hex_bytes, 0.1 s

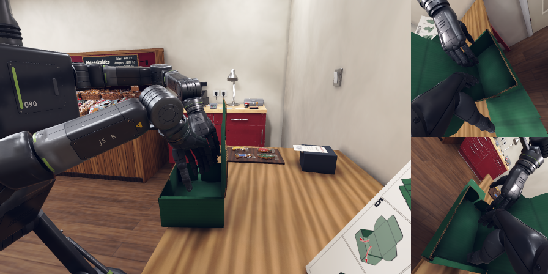R -36 241 506, 23 97 -6, 20 2 98, 78, tips 15 1 125, 21 94 126, 4 93 126, -13 95 122, -28 95 107. L -13 235 670, 19 96 21, -21 -17 96, 96, tips 15 12 123, 21 -104 124, 4 -107 125, -12 -107 122, -28 -104 102. Base. Camera 1189, 0 25 97, 100 2 0

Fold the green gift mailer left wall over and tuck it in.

8247FB8D18008008002EB8008008008008008008008008008008008007F280D8078668AA80587A80A6DB008800800800800800800800800800800800800800800800800800800
